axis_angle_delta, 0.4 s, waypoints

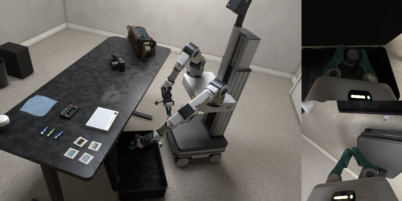R 320 84 526, -11 49 -87, 18 -85 -50, 0. L 602 181 338, 78 -26 -57, -32 -95 0, 32. Camera 815 1239 1578, -23 -76 -61, -97 21 10

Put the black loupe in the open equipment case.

right position: 0.0 0.0 -10.4
left position: 0.0 0.1 -10.4; gripper: 2.9
